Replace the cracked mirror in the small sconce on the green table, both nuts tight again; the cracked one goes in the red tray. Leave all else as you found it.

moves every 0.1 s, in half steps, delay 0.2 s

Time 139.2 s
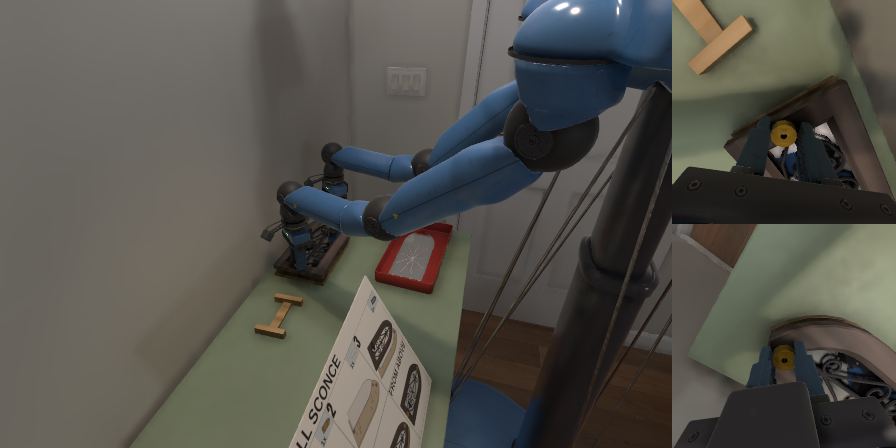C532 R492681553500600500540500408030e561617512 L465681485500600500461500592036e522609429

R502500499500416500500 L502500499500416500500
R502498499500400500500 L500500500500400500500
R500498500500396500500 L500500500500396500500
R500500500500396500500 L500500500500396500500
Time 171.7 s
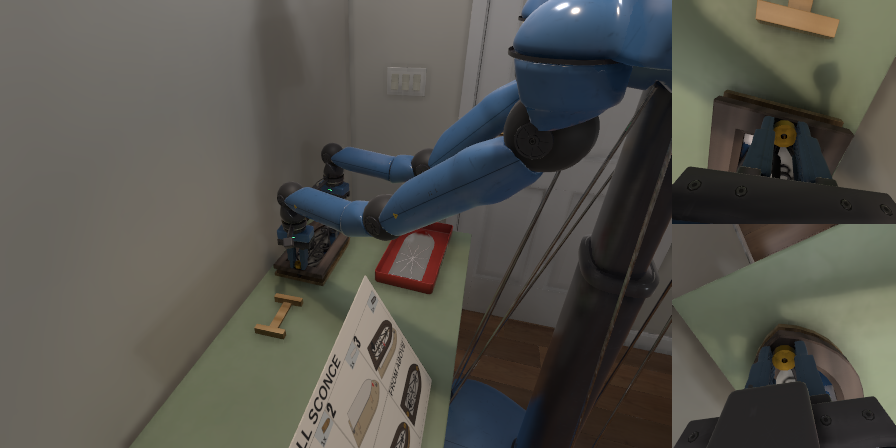C532 R492681553500600500581500441026e561617512 L465682485500600500407500536024e521609429

R500502500500574500500 L500498500500554500500
R500502500500514500500 L500498500500508500500
R500500500500450500500 L500498500500460500500
R500498500500410500500 L502500499500434500500
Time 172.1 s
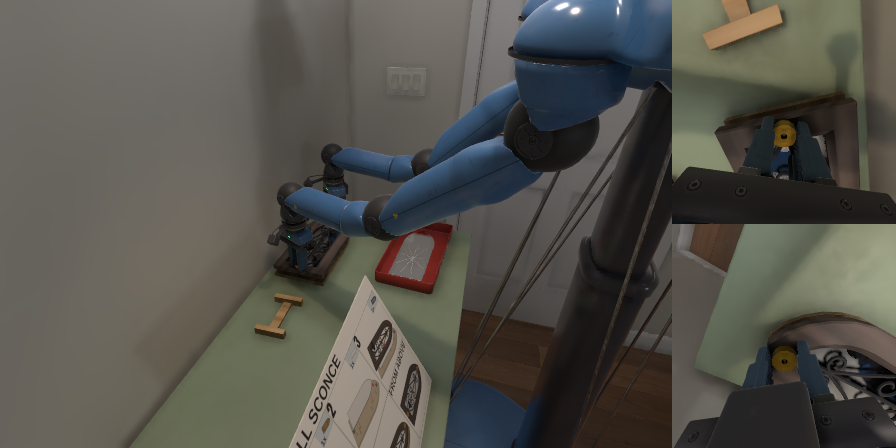C532 R492682553500600500534500406031e561617512 L465682485500600500431500572028e522609429

R500498500500396500500 L502500499500422500500
R500498500500392500500 L502500499500418500500
R500498500500390500500 L500498500500418500500
R500500500500390500500 L500500500500418500500
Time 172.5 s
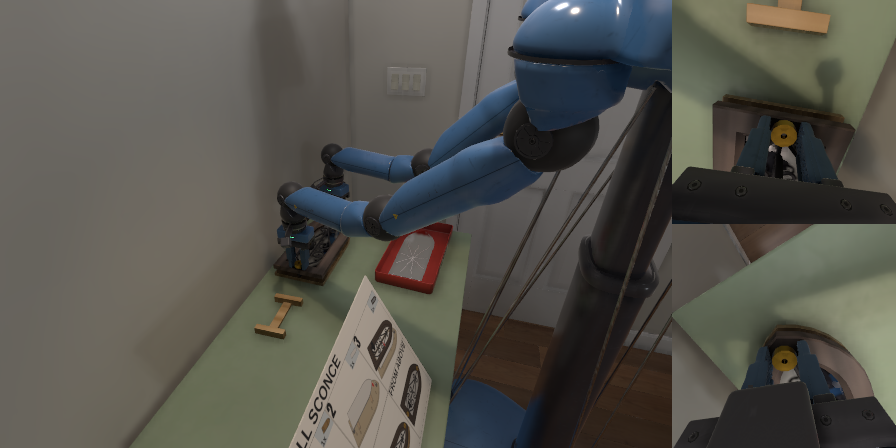C532 R492682553500600500585500448031e561617512 L465682485500600500404500529031e522609429

R500500500500392500485 L500500500500420500485
R500500500500402500500 L500500500500426500500
R500498500500424500500 L500498500500442500500
R502498499500486500500 L502498499500490500500
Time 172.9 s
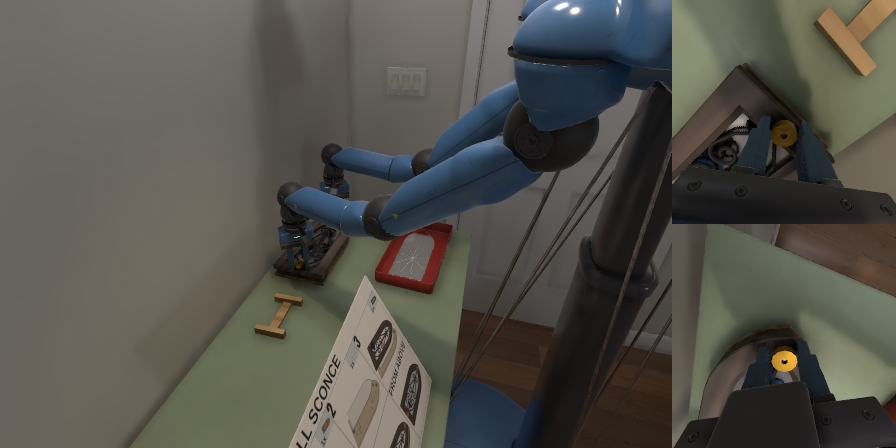C532 R492682553500600500596500527031e561617512 L465682485500600500405500468031e522609429

R502498499500552500500 L502498499500540500500
R502498499500590500500 L501500497500568500500
R502498499500604500500 L501500497500578500500
R500498500500608500500 L499500498500582500500
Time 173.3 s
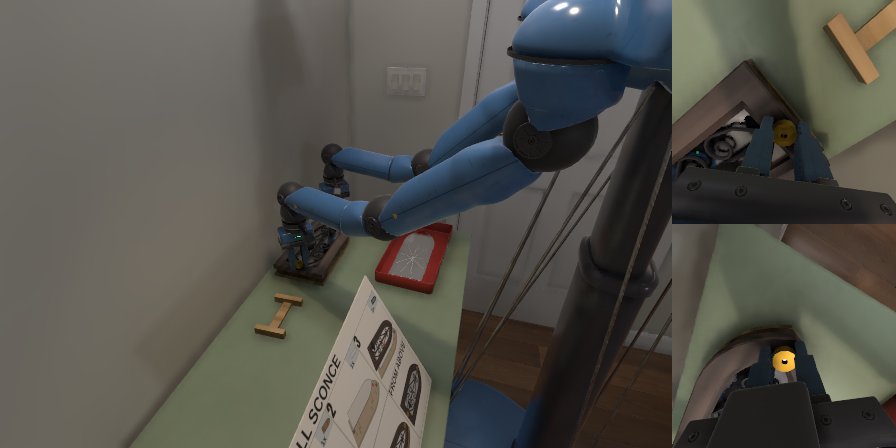C532 R492682554500600500595500531026e561617512 L465682485500600500406500466026e522609429

R500498500500610500500 L499500498500582500500
R500498500500610500500 L499500498500582500500
R500498500498608501510 L499500498500580500510
R500498500498598501505 L499500498500574500505
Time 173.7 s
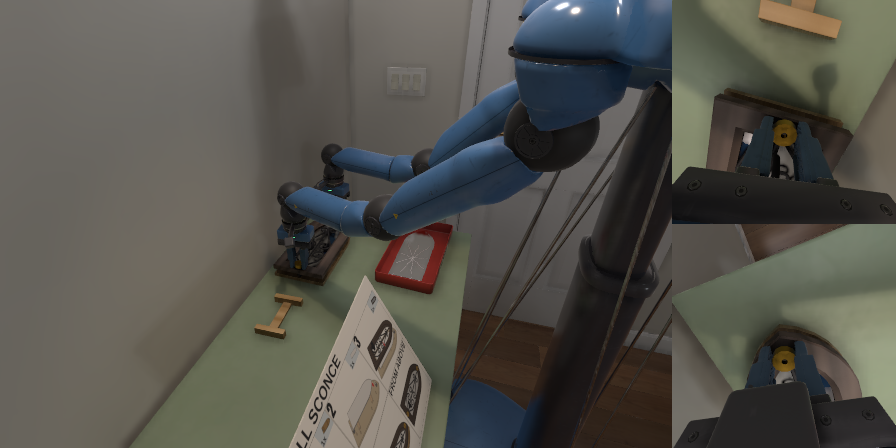C532 R492682553500600500582500443026e561617512 L465682485500600500406500533026e522609429

R500498500500578500500 L499500498500558500500
R500498500500516500500 L499500498500510500500
R499500498500452500500 L499500498500462500500
R499500498500414500500 L500498500500436500500
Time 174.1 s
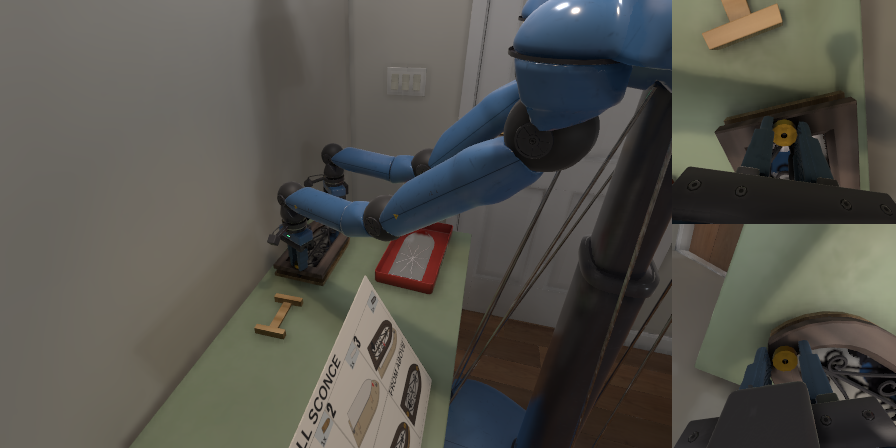C532 R492682554500600500533500406036e561617512 L465682485500600500431500573030e522609429

R502500499500400500500 L501498502500426500500
R502500499500396500500 L501498502500422500500
R500500500500396500500 L502500499500422500500
R500498500500396500500 L502500499500422500500
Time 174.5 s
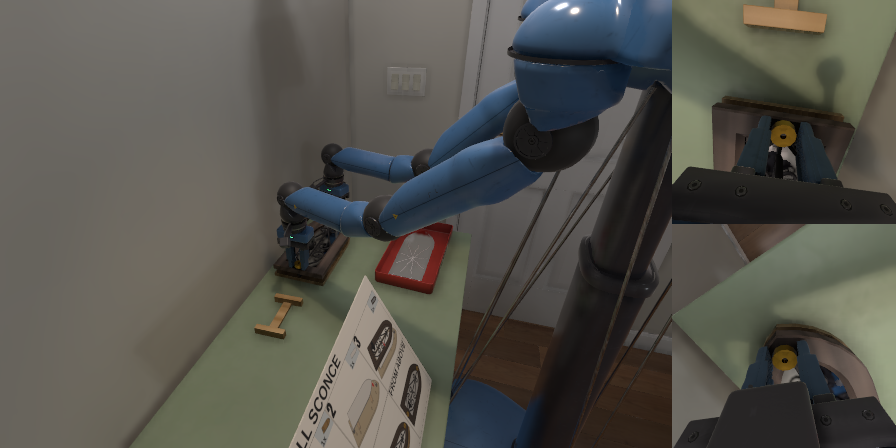C532 R492682553500600500583500445031e561617512 L465682485500600500405500531031e522609429

R500498500502398499485 L500500500500424500485
R500500500502406499500 L500498500500430500500
R500500500500420500500 L500498500500440500500
R502498499500454500500 L500500500502466499500
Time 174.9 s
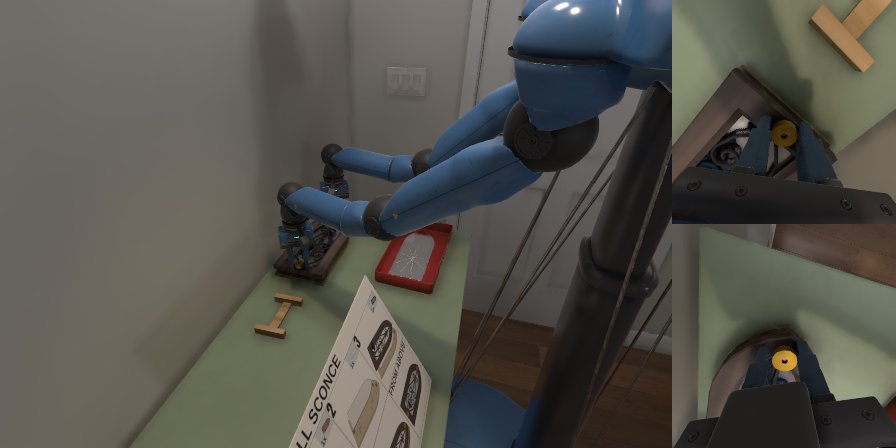C532 R492682553500600500598500519031e561617512 L465682485500600500404500474031e522609429

R502498499500484500500
L500500500500498500500
hold
hold
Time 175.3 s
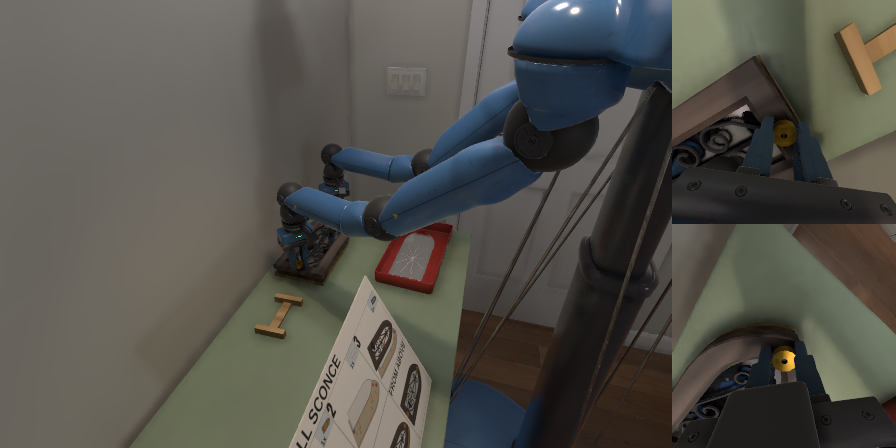C532 R492682553500600500588500547026e561617512 L465682485500600500411500454025e522609429

hold
R500498500500528500500 L501500497500528500500
R500498500500556500500 L501500497500554500500
R500498500500564500500 L501500497500564500500
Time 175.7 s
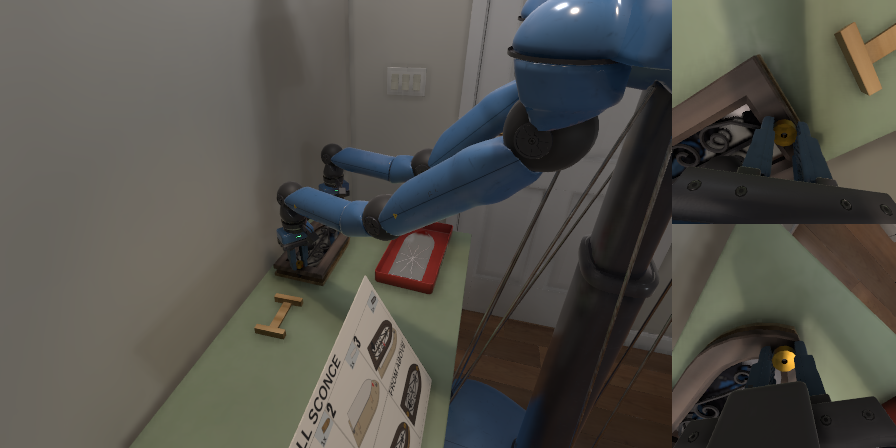C532 R492682553500600500588500547026e561617512 L465682485500600500411500453024e521609429

R500498500500560500500 L502500499500562500500
R500498500500546500500 L501500497500546500500
R500498500500530500500 L499500498500530500500
R500498500500522500500 L499500498500522500500
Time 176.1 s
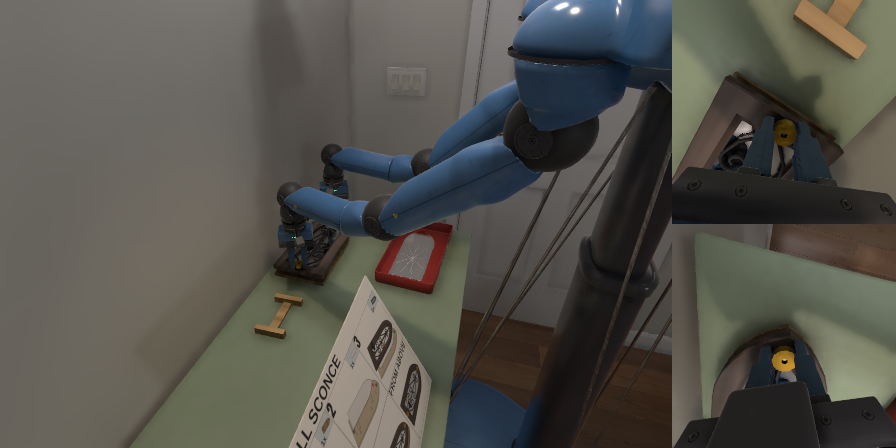C532 R492682553500600500600500501026e561617512 L465682485500600500400500500024e521609429

R502498499500522500500 L499500498500520500500
R502498499500522500500 L499500498500522500500
R500498500500520500500 L499500498500522500500
R500498500500520500500 L499500498500520500500
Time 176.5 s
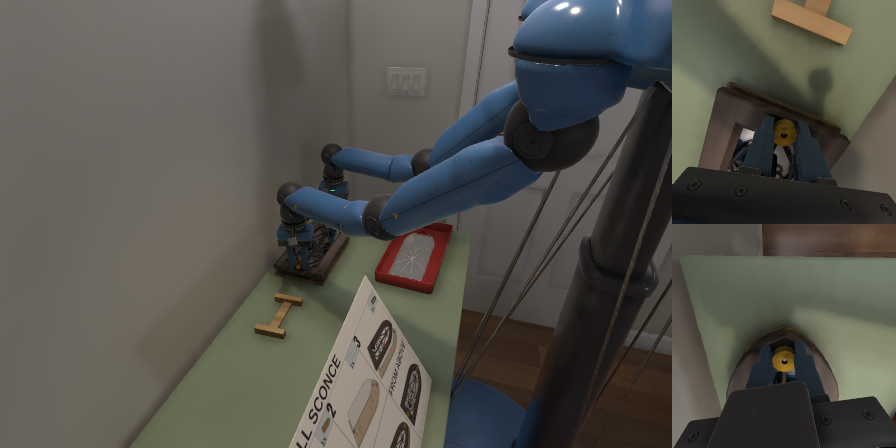C532 R492682554500600500598500482025e560617512 L465682485500600500402500517024e521609429

R499498498500522500500 L499500498500522500500
R499498498500522500500 L499500498500522500500
R499498498500522500500 L499500498500522500500
R500498500500522500500 L499500498500522500500
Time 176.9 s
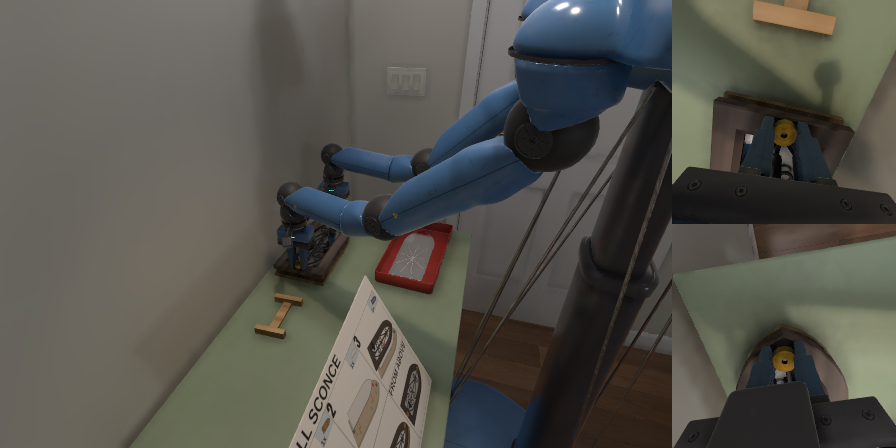C532 R492682554500600500594500467024e560617512 L465682485500600500406500533024e521609429

R500498500500522500500 L499500498500522500500
R500500500500498500500 L500500500500498500500
hold
hold
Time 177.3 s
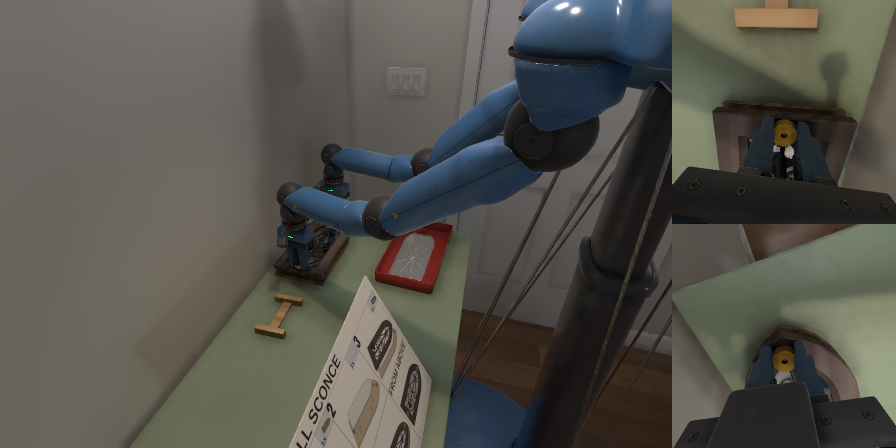C532 R492682553500600500589500455024e560617512 L465682485500600500411500546024e521609429

hold
hold
R499498498500520500500
R499498498500544500500
R498498497500552500500
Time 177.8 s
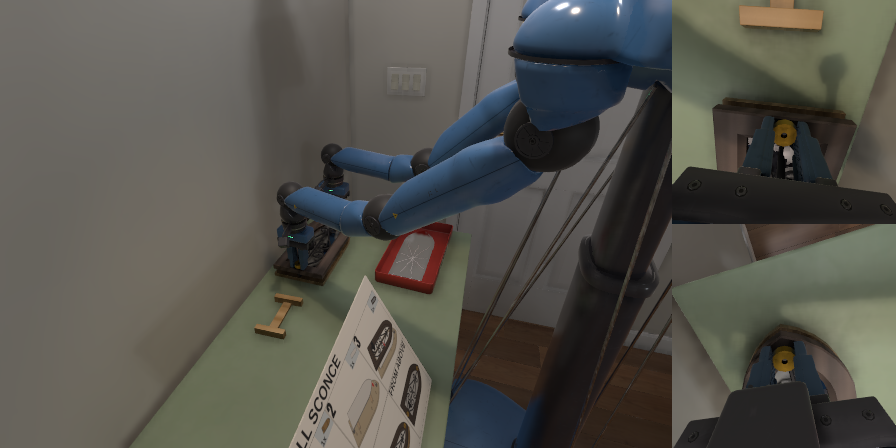C532 R492682553500600500590500457024e560617512 L465682485500600500409500542024e521609429

R499498498500550500500
R500500500500498500500 L500500500500500500500
hold
hold
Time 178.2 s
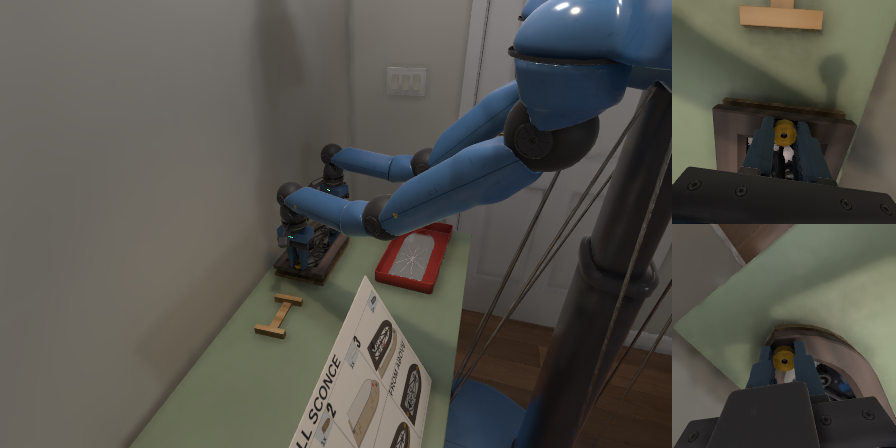C532 R492682553500600500572500431025e560617512 L465682485500600500409500542024e521609429

hold
hold
R500500500500498500510 L500500500500500500510
R500500500500498500509 L500500500500500500509
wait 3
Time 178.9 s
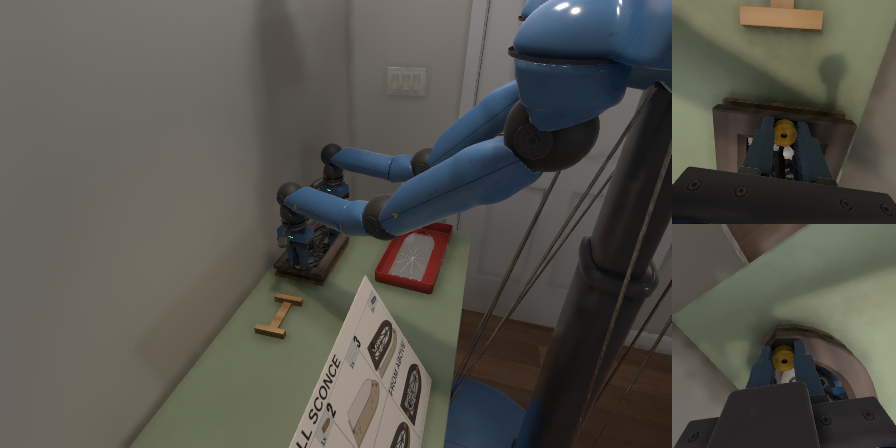C532 R492682553500600500578500437024e560617512 L465682485500600500409500542024e521609429

hold
hold
R502496499500490500500 L501494497500496500500
R502494499500476500500 L500488496500492500504
R501488502500466500500 L499478491500492500500
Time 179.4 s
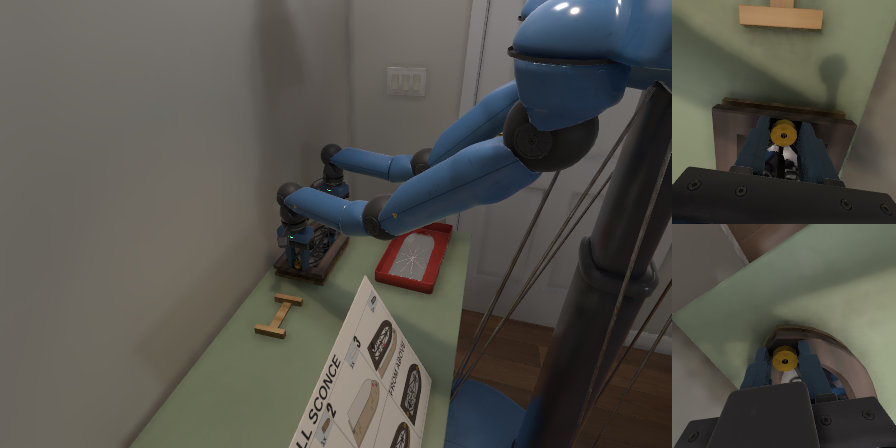C532 R492682553500600500578500438033e560617512 L465682485500600500409500542033e521609429

R503480505500460500511 L497468488500492500519
R504470511500468500500 L495456484
R507460515500484500519 L494444483
R504448514501492502500 L493442481
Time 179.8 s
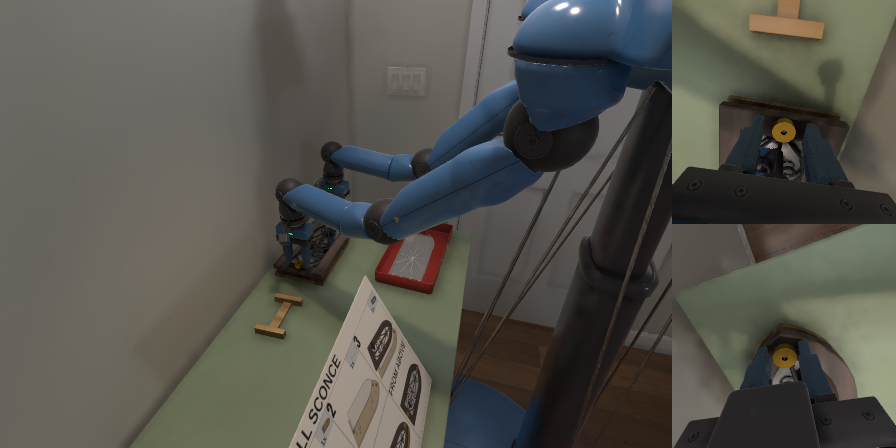C532 R493679554500600500591500458033e561617512 L465677483500600500407500537051e522611428

R501442509500494504500 L494446483501500502500
R488452488503484512500 L494456483503498505500
R474470460506470522500 L494470483507498508500
R461488428509456534500 L495476480512500512500
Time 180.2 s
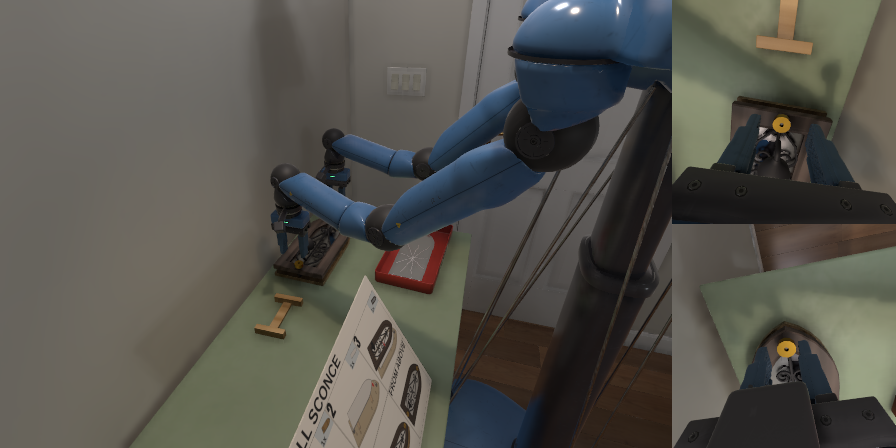C532 R493669557498600500594502467039e561617513 L464665479499600501407499536052e523613425

R452498401511446542500 L496474477515500517521
R461500384514440543500 L500472472514498520500
R473494377516438542500 L501470471515498521540
R485490374515438540500 L505470469517500520540
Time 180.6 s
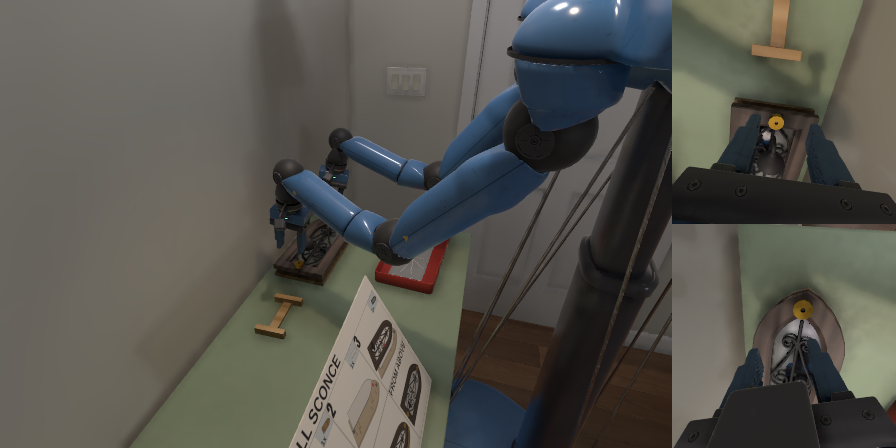C532 R485665543474597502597526498052e569626504 L462659475490599509407488535052e527620419

R496490372515436537500 L508470470516500519529
R507492372515436533500 L508470470516498519500
R517496373515438528500 L508470470516498519500
R526500372513438525500 L510472470515498517500
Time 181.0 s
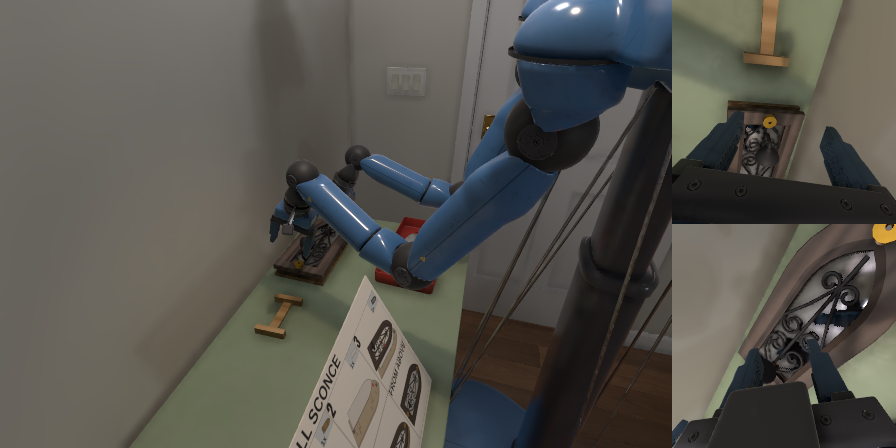C532 R482663515447585494574550545052e585635491 L463652468475595521410469531093e535628410

R532504371511438522500 L510474470515498517500
R535508372510438520500 L510476470515498517500
R539512374507438519500 L509478472512498516500
R544514375504440519500 L509478472512496516500
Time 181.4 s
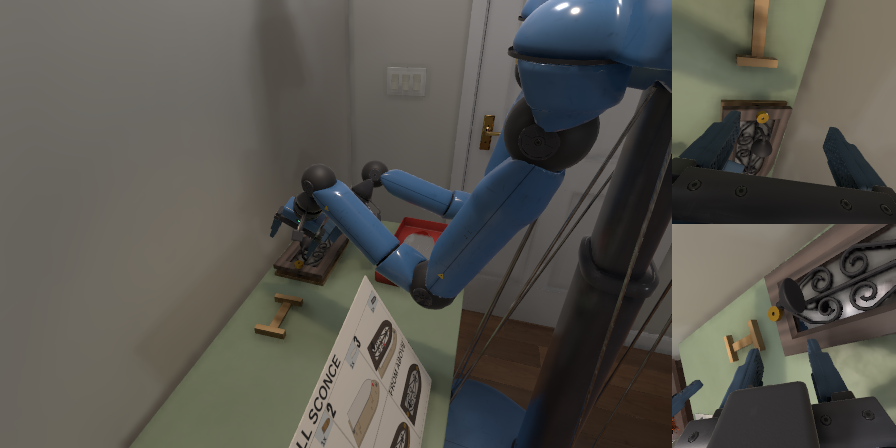C532 R487663487439575475534554577052e599638484 L465646462462587531415454525094e543633402

R547514376501442518500 L507480473513496513500
R552512378497442518500 L508482474513496513500
R555510378494444517500 L508482474511498514500
R559506381490446518500 L507482473510498513500
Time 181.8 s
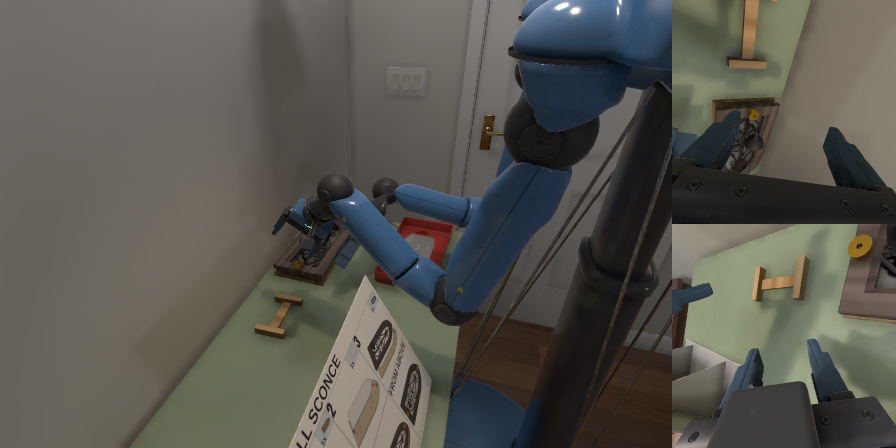C532 R497665459445568451489552585052e607639481 L467641455451579538421442518094e552637394

R564504382485448518500 L507482473510496513500
R571500385483450517500 L509482472510496513500
R575496387481452519500 L508482470510496513500
R577492395478456518500 L509482472510494513500
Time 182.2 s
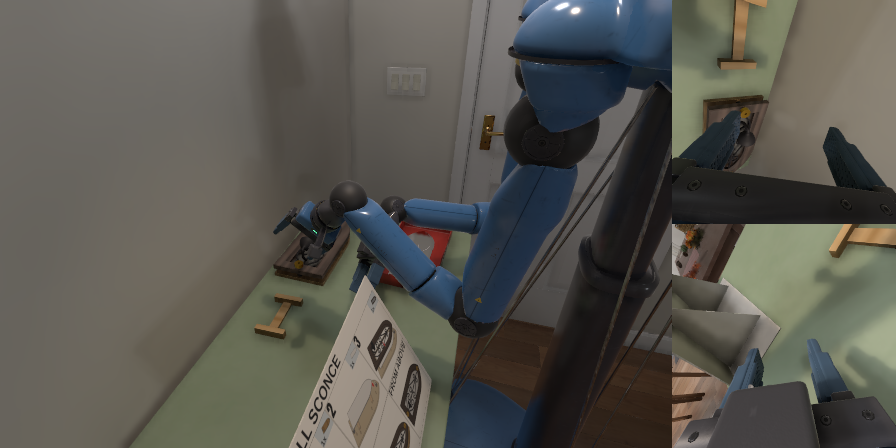C532 R510667433461557428449552569052e612639481 L469637450443570543427433512094e560639388

R576490405475460517500 L510482473510494513500
R563490427480468514500 L507484477506496510500
R544492453485478509500 L504488484504498507500
R522496475490488503500 L502494492
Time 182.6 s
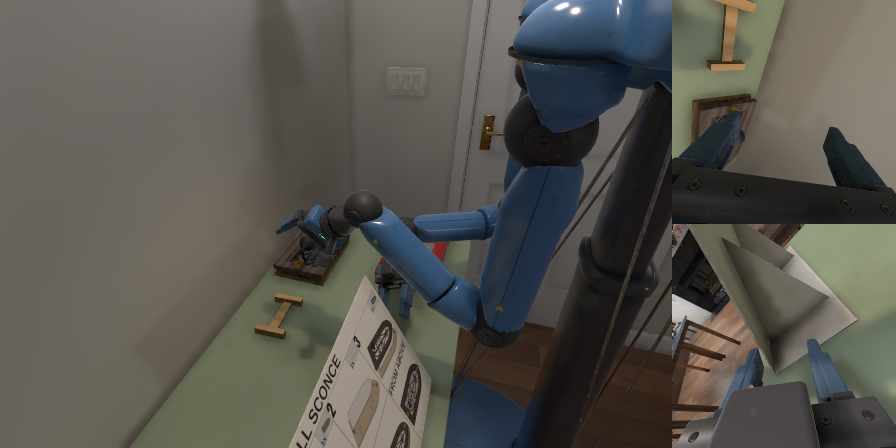C532 R526665410481540410424551539052e615639482 L471633443435560546433425503094e568639383

R508500490 L499498498501500502500
L500500500
hold
hold
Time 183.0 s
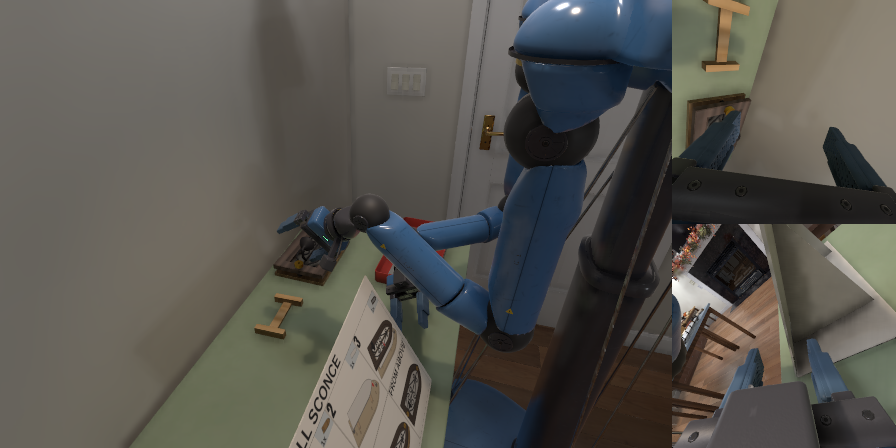C532 R533664403489533406418550527052e615639482 L472631441432557546436423501094e571639381

hold
R497500495
R494502490
R491504482501502502500
